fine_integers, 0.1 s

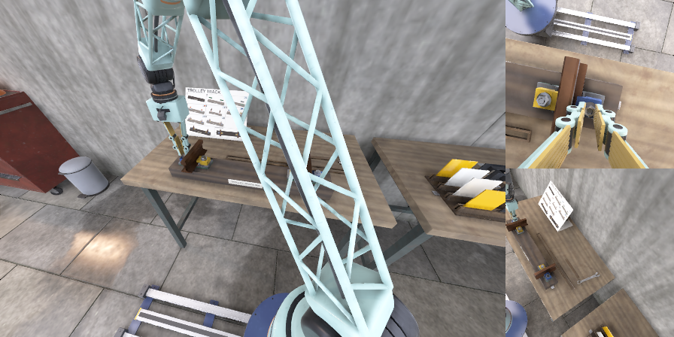R 783 270 133, 0 0 -100, 46 89 0, 18. Base. Head -20 42. Camera 59 182 597, 70 -25 -66, -34 -94 0
78337,27035,13324,7396,30528,-24,1789,0,0,0,-3440,7272

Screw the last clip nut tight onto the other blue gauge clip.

78339,27040,13328,12716,28725,-25,824,-9,-14,-1,-3433,7272
